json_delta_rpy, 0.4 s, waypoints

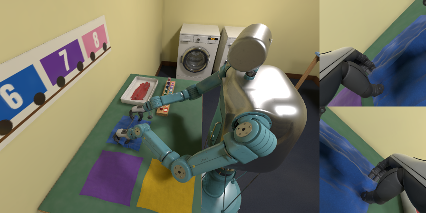R 635 -95 22, 22 -1 -98, 97 -5 22, 35, tips 15 19 125, 21 69 126, 4 69 125. L 648 103 21, 23 -1 -97, -97 4 -23, 33, tips 15 -22 124, 21 -70 125, 4 -70 125. Base. Camera 293 623 818, 17 -73 -66, -97 -24 1

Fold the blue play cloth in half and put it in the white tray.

{"right": {"position": {"x": -4.0, "y": -0.1, "z": -3.3}, "rotation": {"roll": -0.1, "pitch": -0.1, "yaw": 0.0}, "grip": 0.22, "thumb": {"thumb_x": 0.3, "thumb_y": 8.4, "thumb_z": 0.1}, "index": {"index_x": 0.0, "index_y": -5.8, "index_z": 0.0}, "middle": {"middle_x": 0.0, "middle_y": -5.8, "middle_z": 0.0}}, "left": {"position": {"x": -4.3, "y": -0.5, "z": -1.5}, "grip": 0.23, "thumb": {"thumb_x": 0.0, "thumb_y": -4.9, "thumb_z": 0.0}, "index": {"index_x": 0.0, "index_y": 6.5, "index_z": 0.0}, "middle": {"middle_x": 0.0, "middle_y": 6.8, "middle_z": 0.0}}, "base": {"forward": 0.0, "left": -0.2, "turn_left": 0.0}}
